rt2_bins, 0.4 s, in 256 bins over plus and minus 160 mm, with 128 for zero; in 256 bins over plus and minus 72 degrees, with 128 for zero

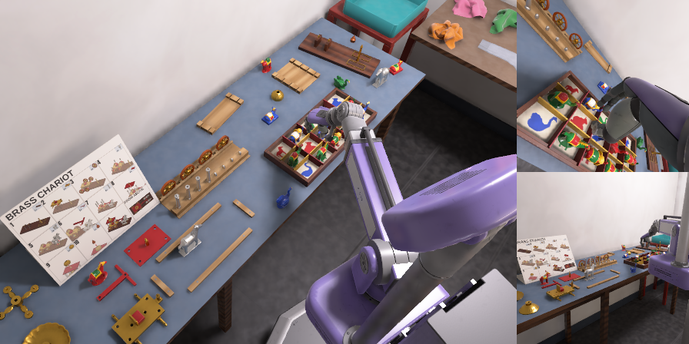R 617 -208 169, 6 -18 -98, 95 31 0, 29, tips 16 26 122, 23 70 123, 6 69 123, -9 31 78, -18 32 70. Base. Camera -113 593 1405, 46 -35 -82, -55 -84 5

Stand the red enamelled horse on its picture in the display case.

0 161 215 128 129 128 127 177 128 128 128 128 128 128 128 128 128 128 128 128 128 128 128 128 128 128
